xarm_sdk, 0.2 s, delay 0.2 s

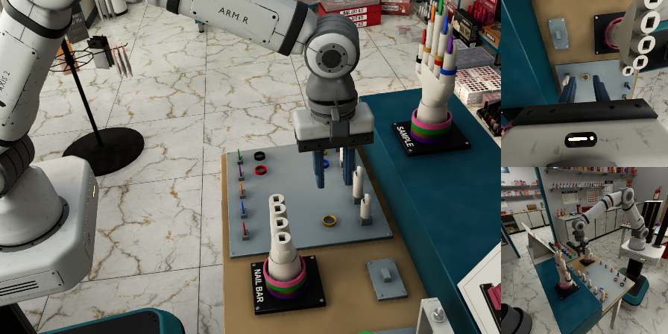R 626 -209 159, 0 0 -100, -99 15 0, 32. Camera 430 -781 649, 9 79 -60, 97 -20 -12
arm.set_servo_cartesian([625.6, -208.5, 158.5, 179.8, -0.2, -98.4])
arm.set_gripper_position(251)

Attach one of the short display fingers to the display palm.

arm.set_servo_cartesian([687.9, -175.2, 86.9, 180.1, -0.1, -98.3])
